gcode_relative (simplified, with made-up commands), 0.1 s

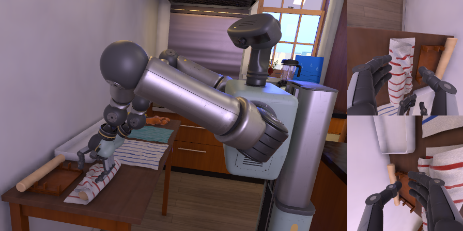R 637 -85 97, 73 0 -68, -68 0 -73, 13, tips 0 -16 145, 23 15 146, 0 15 147, -23 15 146. L 574 80 101, 36 -1 -93, 93 0 36, 59, tips 0 39 145, 23 -37 147, 0 -37 146, -23 -38 147. Base. Camera 210 829 545, 12 -96 -27, -99 -14 8

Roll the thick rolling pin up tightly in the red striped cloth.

T1 G91 G1 X2.6 Y0.5 Z-4.4 A0.1 B-2.7 C0.0 S13.4
T2 G91 G1 X-0.8 Y0.2 Z-3.2 A0.0 B-0.9 C0.0 S59.8
